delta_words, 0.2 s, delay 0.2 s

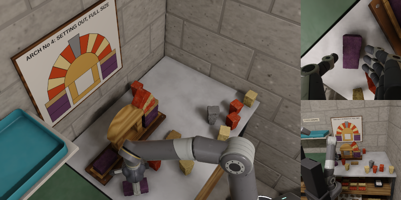R -76 1293 583, 0 100 0, -18 0 98, 70, tips 0 -48 176, 30 45 178, 0 46 178, -30 46 178. Base. Camera 1376, 0 77 64, 100 1 0

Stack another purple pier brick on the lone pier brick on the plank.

R down 19 away 1 tipaway 0 open 1t500500500i500500500m500500500r500500500 B500500500
